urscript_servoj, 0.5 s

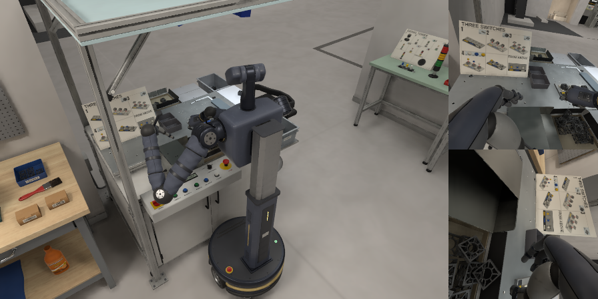R joints 43 11 -60 101 14 -75 -4, 547 45 192, 44 -27 -86, 49 87 -1, 27, tips 15 17 124, 15 76 125, 6 44 74, -10 40 66, -21 39 60. L joints -18 50 43 135 85 -79 50, 381 307 362, 9 -70 -71, -97 -21 9, 96, tips 15 12 123, 21 -106 124, 4 -106 125, -13 -107 122, -28 -104 102. Torso joints 766. Base. Camera -937 742 1350, 66 -41 -64, -54 -84 -2
servoj([0.7531, 0.1933, -1.0558, 1.7610, 0.2489, -1.3153, -0.0685]) # right
rq_move(183) # right
set_thumb([0.015, 0.017, 0.124]) # right
set_index([0.015, 0.076, 0.125]) # right
set_middle([0.006, 0.044, 0.074]) # right
set_ring([-0.010, 0.040, 0.066]) # right
set_little([-0.021, 0.039, 0.060]) # right
servoj([-0.3114, 0.8672, 0.7568, 2.3631, 1.4822, -1.3794, 0.8802]) # left
rq_move(0) # left
set_thumb([0.015, 0.012, 0.123]) # left
set_index([0.021, -0.106, 0.124]) # left
set_middle([0.004, -0.106, 0.125]) # left
set_ring([-0.013, -0.107, 0.122]) # left
set_little([-0.028, -0.104, 0.102]) # left
set_torso([0.766])
set_base([0.000, 0.000, 0.0000])

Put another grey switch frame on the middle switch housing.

servoj([0.6280, 0.0236, -1.2136, 1.8001, -0.1740, -1.6026, 0.2276]) # right
set_index([0.015, 0.075, 0.125]) # right
set_middle([0.006, 0.044, 0.073]) # right
set_ring([-0.010, 0.040, 0.067]) # right
set_little([-0.021, 0.039, 0.059]) # right
servoj([-0.3106, 0.8683, 0.7531, 2.3631, 1.4795, -1.3773, 0.8818]) # left
set_base([0.000, 0.000, -0.0005])
